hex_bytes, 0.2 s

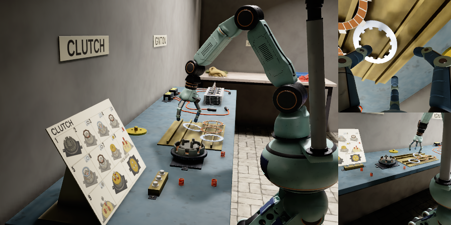R 87 413 1604, -17 98 1, -98 -17 8, 92, tips 0 -59 147, 44 26 147, -45 26 147. Base. Camera 476, 1 24 97, 100 -3 0

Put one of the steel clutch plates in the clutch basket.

7CF7D68487AA7BA9017BE8008427F27B57D27B284F7CB7BF800800800
